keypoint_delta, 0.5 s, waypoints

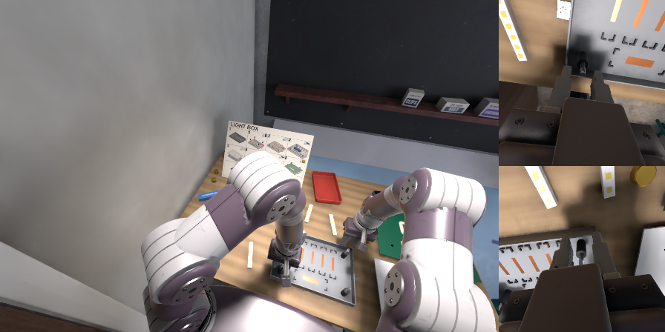R 380 728 335, 0 100 -1, 96 0 -27, 30. L 108 710 248, 0 100 0, 95 0 -32, 30. Base. Camera 793, 0 70 72, 100 0 0

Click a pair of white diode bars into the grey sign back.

R485508598499500493503500509 L422508548500499509496499490 B500500500
